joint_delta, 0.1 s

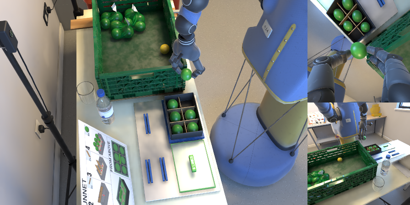R joints 134 25 -118 135 -56 27 -106, 492 -55 227, -8 0 -100, 54 -84 -4, 47, tips 0 -32 176, 15 30 177, -15 45 178. Torso joints 561. Camera 881 712 1250, -17 -54 -83, -94 34 -3

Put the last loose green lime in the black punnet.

R448470486477524480469485t500506498i500490498m500500500
